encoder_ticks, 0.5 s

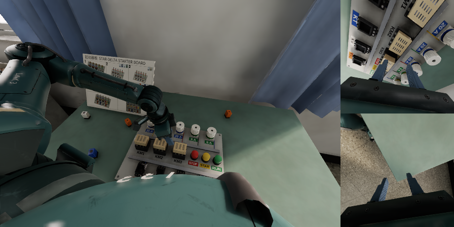R joints 113 102 -113 121 -94 92 -70, 300 -449 170, 0 1 -100, 100 0 0, 50. L joints 93 56 -111 131 73 -60 18, 356 152 112, 14 -23 -96, 86 50 0, 50. Torso joints 419. Base. Head 25 47. Camera 102 33 547, 62 29 -73, 42 -91 0
3338,3206,757,3427,980,3092,1257,50,3102,2685,782,3536,2882,1368,2256,50,419,0,0,2048,2331,2582

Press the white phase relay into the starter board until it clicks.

3336,3206,753,3427,977,3087,1257,50,3127,2980,760,3520,2915,1314,2206,50,422,0,0,2048,2331,2582
